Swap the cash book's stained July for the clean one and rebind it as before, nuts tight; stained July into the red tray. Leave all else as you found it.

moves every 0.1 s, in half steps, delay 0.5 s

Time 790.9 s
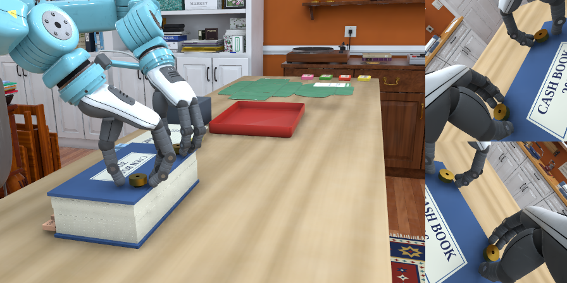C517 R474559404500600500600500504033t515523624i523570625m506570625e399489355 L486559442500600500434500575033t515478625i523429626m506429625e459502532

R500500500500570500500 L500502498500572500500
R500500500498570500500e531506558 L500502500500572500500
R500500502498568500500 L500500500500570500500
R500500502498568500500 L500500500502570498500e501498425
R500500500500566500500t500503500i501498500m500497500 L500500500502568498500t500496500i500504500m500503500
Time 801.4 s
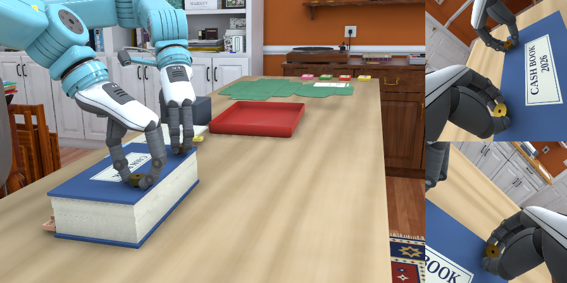C517 R474559405500600500594500467017t516531624i524564625m506564625e404484362 L486559442500600501465499594017t515469624i524436625m506437625e458497533

R500500500502432500500t499514496 L500498500502432500500t503487496
R500500500500432498500 L500500500500432500500
R498500500500430500500 L498500500500432500500t502488497m500506498e499498438
R500500500500430500500 L498498500500430500500t502486496m500507498
R500500502500430500500 L500500500500430500500t502488496m500506498
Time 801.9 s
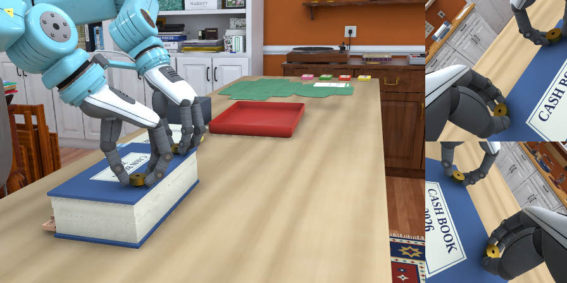C517 R474559404500600499595500530017t516531624i524564625m505564625e397486354 L486559442500600500416500554017t514469624i524436625m506437625e459492527

R500500502498430498500 L500500500500430500500t501489497i499507498m500505498e490504437
R500500502498428498500 L500500500502432500500t501491497i499506498m500504498
R500500500500428500500 L500500500502432500500
R500500500500432500500 L500500500500432500500
R500500502498444500500 L498500500500444500500m500504499
